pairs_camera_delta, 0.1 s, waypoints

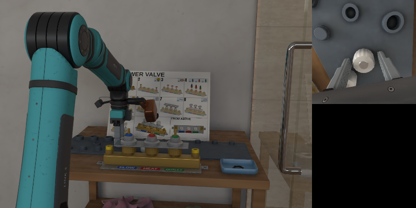R -138 134 1383, -1 98 18, 10 -18 98, 55. Camera 421, 1 -98 -19

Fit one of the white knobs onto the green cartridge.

position x=+0 y=+5 z=+1 rotation rx=+0.2 ry=-0.4 rz=-0.4
